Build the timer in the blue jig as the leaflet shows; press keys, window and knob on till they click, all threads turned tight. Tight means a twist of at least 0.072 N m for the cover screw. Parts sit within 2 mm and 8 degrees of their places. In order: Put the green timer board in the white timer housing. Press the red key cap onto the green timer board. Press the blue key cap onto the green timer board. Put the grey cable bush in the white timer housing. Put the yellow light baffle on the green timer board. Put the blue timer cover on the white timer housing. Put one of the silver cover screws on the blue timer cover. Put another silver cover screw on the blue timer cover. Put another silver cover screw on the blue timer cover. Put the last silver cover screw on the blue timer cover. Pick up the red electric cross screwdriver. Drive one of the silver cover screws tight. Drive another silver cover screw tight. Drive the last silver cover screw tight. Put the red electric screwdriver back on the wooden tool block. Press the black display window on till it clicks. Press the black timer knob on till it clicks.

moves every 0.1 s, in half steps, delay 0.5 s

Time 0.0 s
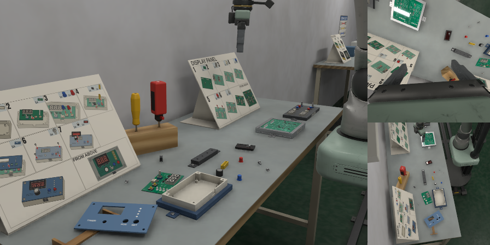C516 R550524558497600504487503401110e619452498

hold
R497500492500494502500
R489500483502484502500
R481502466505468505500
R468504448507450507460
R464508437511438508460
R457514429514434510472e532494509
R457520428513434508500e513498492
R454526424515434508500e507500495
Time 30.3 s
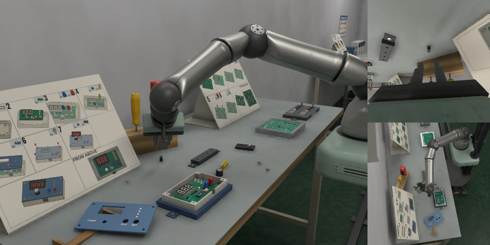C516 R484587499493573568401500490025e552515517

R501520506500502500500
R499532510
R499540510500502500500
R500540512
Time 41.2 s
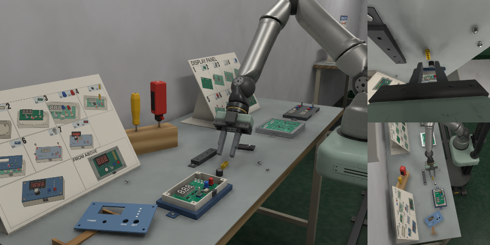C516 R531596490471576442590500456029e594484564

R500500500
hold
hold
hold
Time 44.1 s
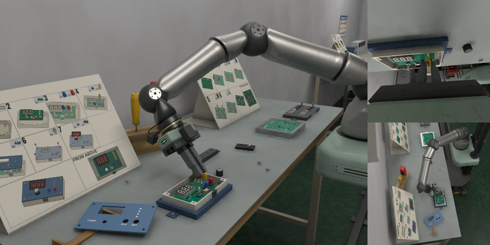C516 R512593454554576464556500583010e553513517

R502508498
R500512500498500502500
R500514500497500505500
R500508500
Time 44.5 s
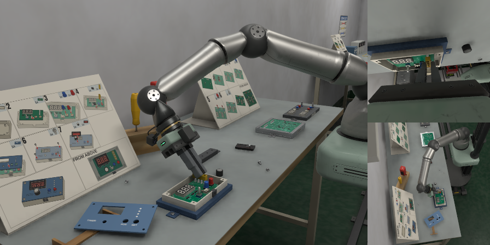C516 R512594454555576465556497583010e552514516

R500502500
hold
hold
R500502500500500500510
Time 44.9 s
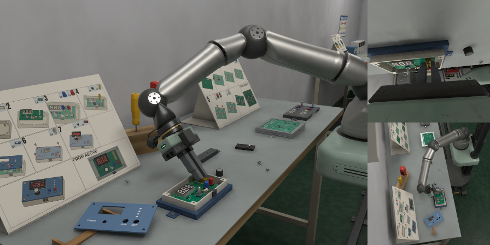C516 R513596454555576465556499583010e552515516

R500502500500500500507
hold
hold
R500494500e501500506
R500484500e503494508
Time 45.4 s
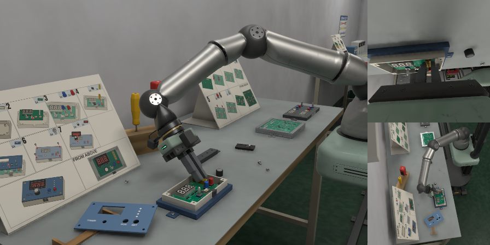C516 R513596454554576464556500583010e552515517

R497470496503500504500e506482499
R490458489504498512500
R476458473508494525500
R459470455514488540500
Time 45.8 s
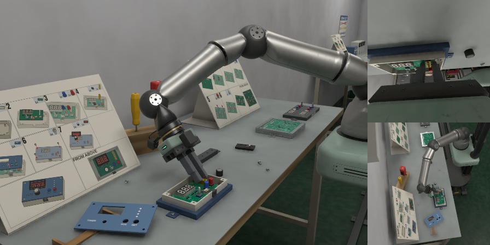C516 R513597454554576464556500583017e552515517

R445482441520484554540
R436490435523484559540
R431494429525482561540
R431496427529480562540
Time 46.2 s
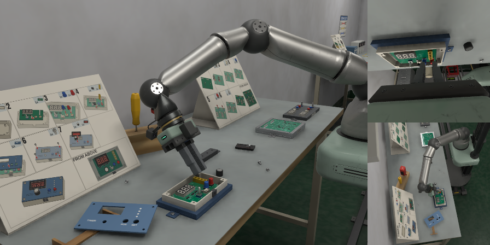C516 R511589452549581466555502584017e553511517

R429498428531482562540
R431502427533482560521
R431506431535482558500e525528397
R436508435534482556500
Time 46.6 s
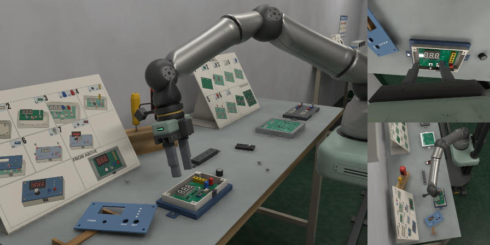C516 R498586439516597484542508590059e558501502

R448508447529486546500
R466506461521490533500
R479502479513494520500
R491502493505498509500
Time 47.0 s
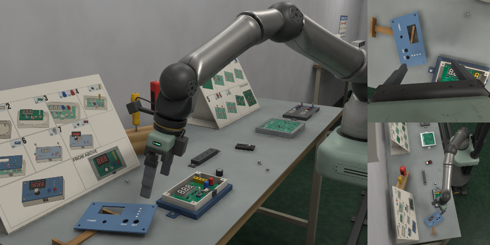C516 R483586423472596507526501596109e563500479

hold
hold
hold
hold
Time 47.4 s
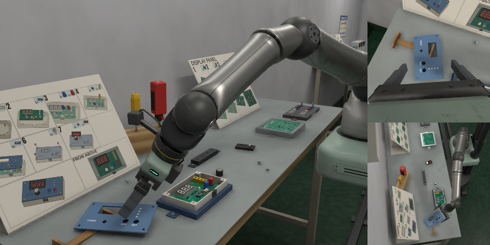C516 R474587412444581520518488598109e568509461

R500502502
hold
R498502500
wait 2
R500508502
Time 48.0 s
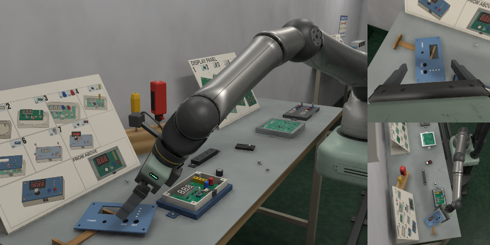C516 R473587412442579521518488598109e568511459

R499520504
R495532505
R493536505
R493534505
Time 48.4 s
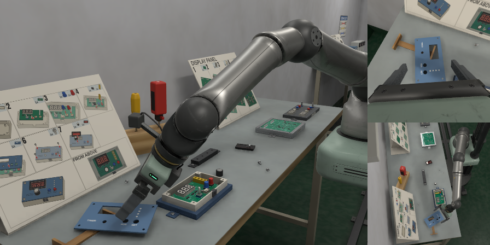C516 R473587412442579521518488598109e568511459

R493528507
R495518505
R498510502
hold
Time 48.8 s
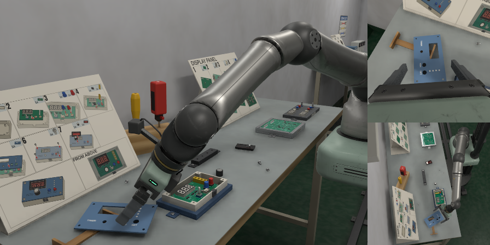C516 R473590413442579521518488598109e567513459

R500502500500500498460
R500500500500500498460
R500500500500500500460
R500500498500500500490
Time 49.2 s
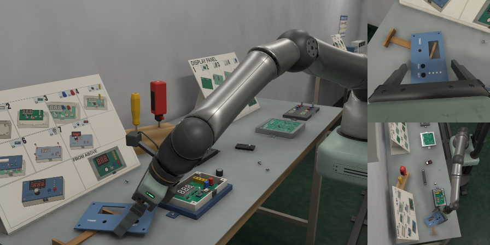C516 R471597414442579521519488598109e566517458

R500498498500500500490
R502494502500498500490
R505486503500496500500
R514476514498486502500
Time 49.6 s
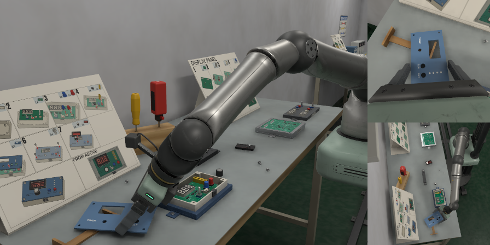C516 R471598414443579521518488598093e566517459

R528468524496474503500
R546466540496462501500
R560470552496452501500
R567474557494446501500e541394575
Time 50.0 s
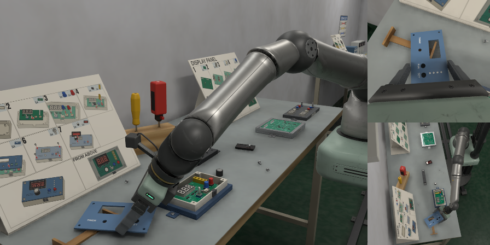C516 R471598414443579520518488598091e566516459

R567480555494446499500
R553490545496458499500
R539494531496472499500
R532500524498478498500e507478535
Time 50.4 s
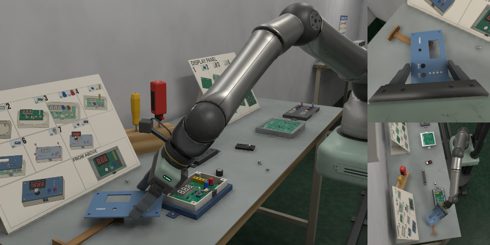C516 R477592419439579507499490599091e570498467

R528500526498478498500e485486577
R526496528498478500500
R535496531496470501500
R546498536496460499500
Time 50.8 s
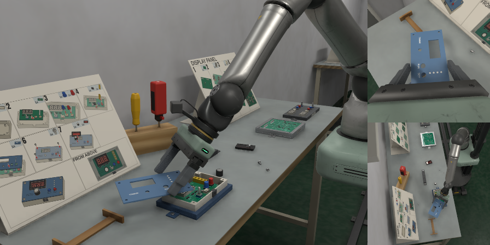C516 R491587431440578481462494592091e580479480

R549500543493458497500
R548508539493460497500
R539514535496464499500
R523516521498476500500
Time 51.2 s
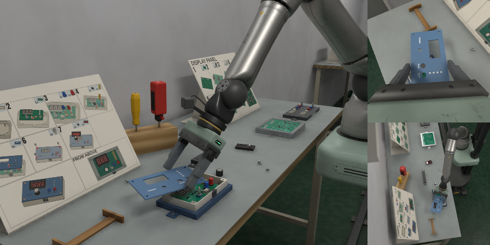C516 R497586436445578471449496586091e579475493

R512514510498488500500
R503508504
hold
hold
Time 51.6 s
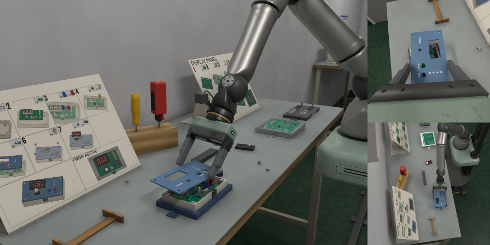C516 R508587445458577452424499565091e576476519

hold
hold
hold
hold
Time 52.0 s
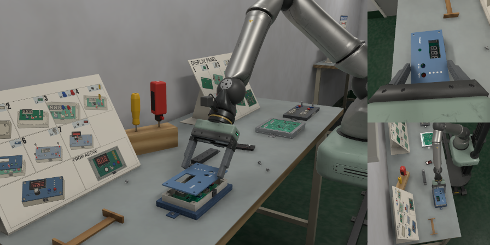C516 R512589448464576446417500555091e575480527

hold
R500502500500502498500
R500504502
R500506502
R500510502
R502514500
R502516500
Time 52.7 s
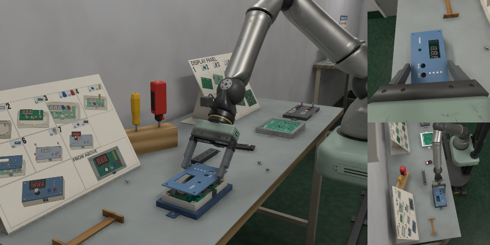C516 R511589448464577447417500556091e575480527

R500518500
R498516500
R498510500
hold
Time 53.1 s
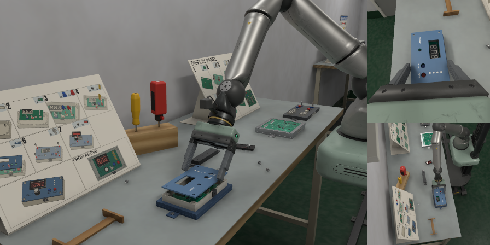C516 R512591449464577447417501556091e574481527

hold
R500504500500502498511
hold
hold
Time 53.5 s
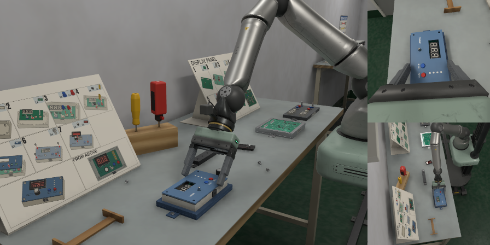C516 R512594448464577447417500556091e571484529

hold
R502494502
R503486504502500498500
R508478515503504495500
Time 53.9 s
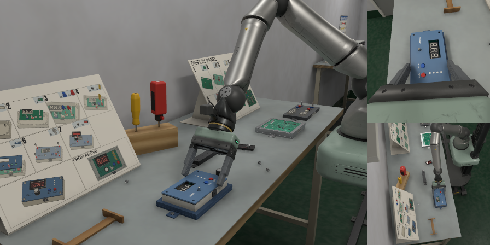C516 R512595448464577447418500557102e571485530

R519474532502510490500
R532476554504518485460
R545484570507524481460e563438464
R551492583509528476460e565442460
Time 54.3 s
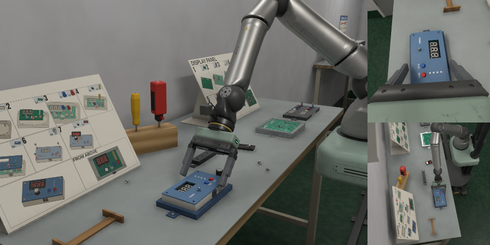C516 R512595449464577447418501557102e571484529

R554496589509530476464
R556496591509530478500
R556498591511530478500
R554500593511532480500
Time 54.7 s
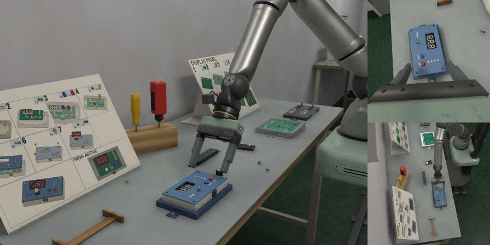C516 R517589458466581453424506565072e580474524

R554502593512532482500
R556502595512532482500
R556504593512532484500e533486493
R556506593512534484500
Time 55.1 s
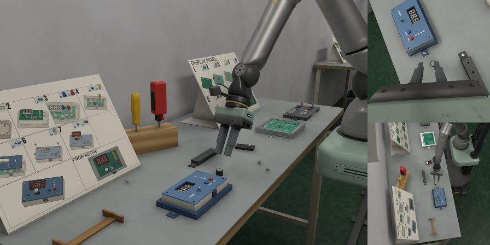C516 R529588477471589465443513581026e594463516

R556508593514534486500
R553508585514532488500e514494474
R548510582514532488500e503498465
R538508567513526490500e498502470
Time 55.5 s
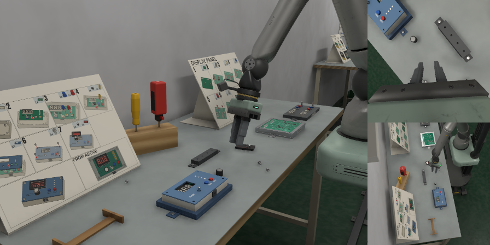C516 R541588498477595479466512593026e604457510

R527506547509518495500e495504477
R516504528506510497500e493504483
R506502511504504497500e495502491
Re497502496
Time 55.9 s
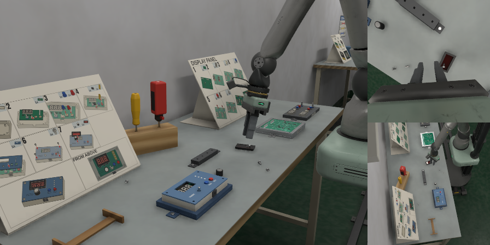C516 R552589515482598491489507599026e610455508

R500502500
hold
hold
R500508500
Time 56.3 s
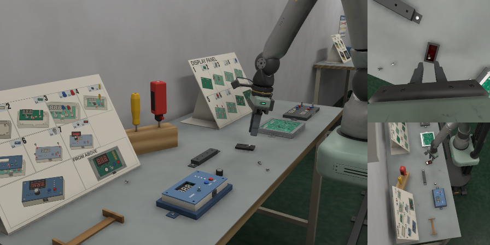C516 R558590526486599500504500600026e609455503

R500518500
R500530500e467514497
R500536500e460518502
R498534500e463516511
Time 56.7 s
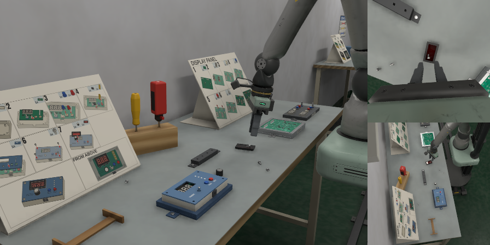C516 R558590526486599501504500600026e609455503

R498528500e472514516
R500520500e482510513
R500510500e491504507
R500504500e497502505
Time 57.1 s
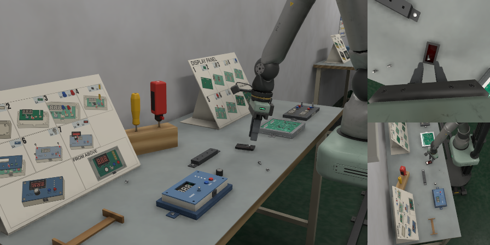C516 R558595526486599501504500600026e605457503

Re498500502
R500500500
hold
R500500500500498500474
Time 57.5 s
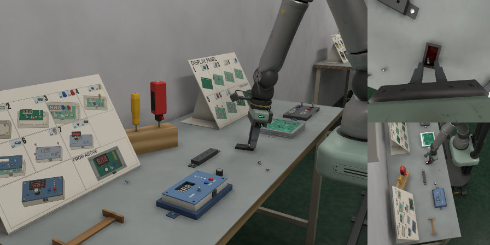C516 R558600526486599501504500600026e598460505

hold
hold
hold
hold
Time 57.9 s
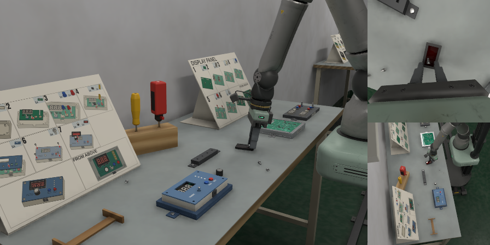C516 R558601526486599501504500600026e598460506

R498494498498502502500
R491486495499504504500
R474480486498508510500
R454478476494514515500
R459484482494512515500
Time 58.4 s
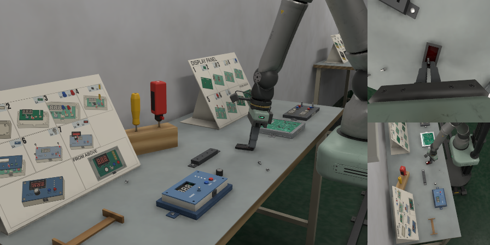C516 R558601526486599501503500600008e598460506

R472492486496508513500
R478494489498508510500
R480494487497506508500
R478496487497506508500
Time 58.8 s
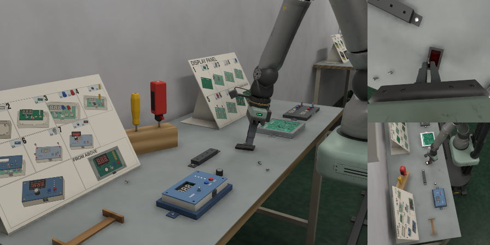C516 R554598524481598500508502600008e600459506

R478496489497506508500
R480496489497506507500e500500514
R480494489495506509500e497502496
R473494484496508511500e493502483
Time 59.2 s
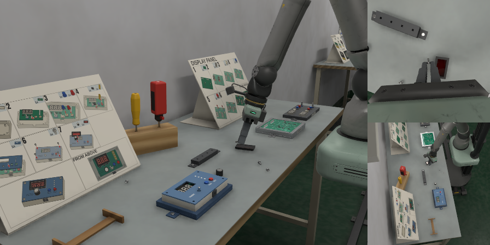C516 R547596521472596499515506599008e602458509

R456492476492516515500e486506460
R442490466490520518500e481510440
R431486460486524516500e481512452
R422484453479528509500e481512497
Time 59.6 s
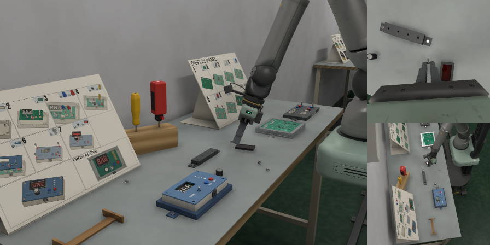C516 R543595518466594498519509598008e602458513

R428488450474526502500e478512542
R450492461477518497500e480510572
R468494474481512495500
R473494480481510495500
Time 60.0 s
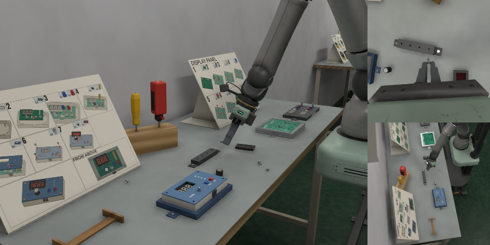C516 R532593512456590497530518594008e599460506

R473492480481510495500
R474492477481508495500
R467494468472512490500e479544592
R454494450457520480500
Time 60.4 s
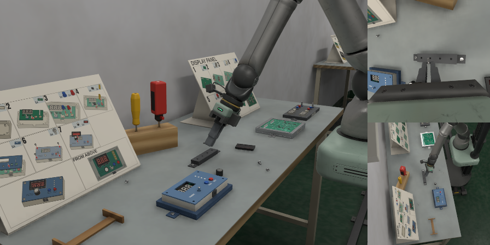C516 R519591503454588490545533583008e594462512

R451490441446524474500
R459488439443526470500
R469490438444526466500
R479494440446524463500
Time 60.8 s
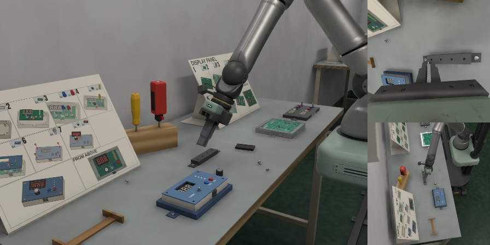C516 R513589498458588480553542574008e591467532

R492496445446522461500e472610559
R502498445447520459500e477608550
R512500448451518457500e482602539
R525502450451516455500
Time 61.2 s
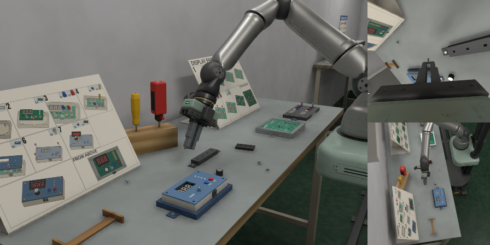C516 R504587487468584456572551547008e583486556

R532506457455512458500
R533512465462510463500
R528516474472506472500
R516516485484502484500
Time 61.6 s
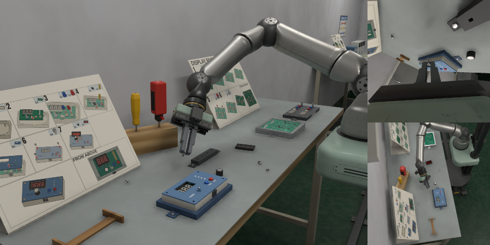C516 R502586472483566427593535510008e576509568

R507512495493502493500
hold
hold
hold
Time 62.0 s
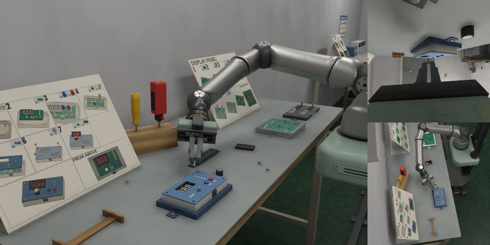C516 R509588463492544410600505494008e575530575

R500500498498500502500
R500502498497500505500
R500504500
R500506502
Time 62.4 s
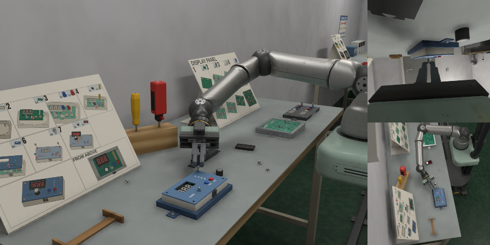C516 R510590462493539408600500493008e575537576

R500506500
R500506500
R500508500
R500508500502500500500
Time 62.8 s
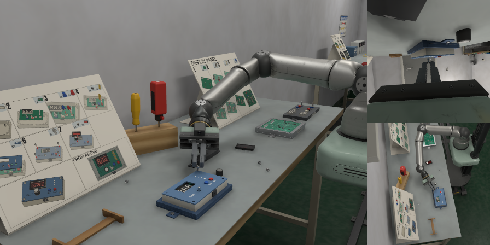C516 R510590462493537408600502493008e575538576

hold
R500502500
hold
hold
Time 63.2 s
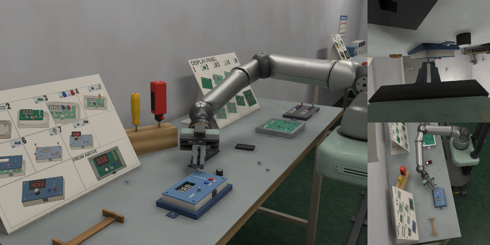C516 R510591462493537408600502493008e575539577

R500498500500500500510
R500498500500500500507
hold
R500492500
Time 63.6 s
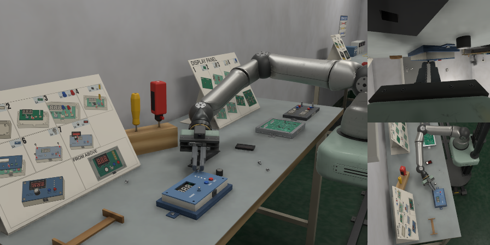C516 R510593462493538408600502493008e575539576

R502484502502500500500
R515476506512500500500
R530472510524500498511
R551476517538498498500e519358475
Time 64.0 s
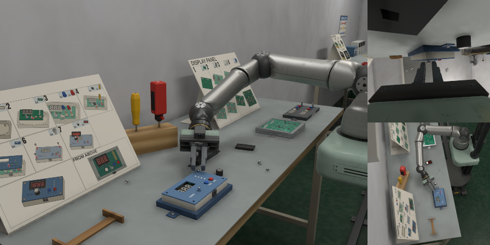C516 R510592462493538408600502493015e575539576

R568488522550498499500e529328449
R576496525559498499500e534316418
R581502526560496497500e540322389
R583506528560496497500e547340366
